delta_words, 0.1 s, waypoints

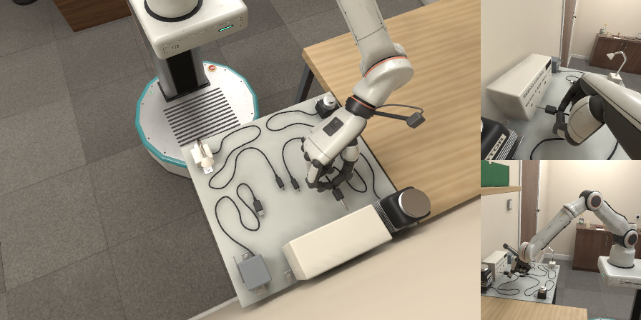R 221 696 217, 18 87 -46, -94 1 -35, 0, tips 25 54 155, 26 75 157, 9 63 93, -14 60 83, -31 58 75. Base. Camera 1537, 0 92 38, 100 0 0

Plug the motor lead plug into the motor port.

R right 2 down 1 near 5 tipaway 1 ccw 1t500505498i501495497m500500500r500500500l501500501 B500500500
